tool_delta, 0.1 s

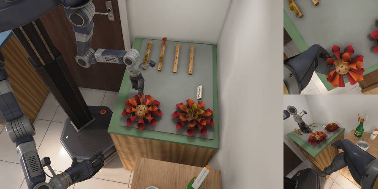R -275 892 289, -4 72 70, 98 -10 16, 96, tips 15 -12 123, 21 106 124, 4 106 125, -13 107 122, -28 104 102. L -48 971 660, 3 68 -73, -14 -72 -68, 7, tips 15 -31 123, 16 -60 125, 7 -45 63, -10 -42 56, -22 -41 51. Base. Camera 1066, -4 83 56, 100 5 0

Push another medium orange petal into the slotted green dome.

L500500504500500500493t500494499i501507498m500500500r500501501l501500501 B500500500
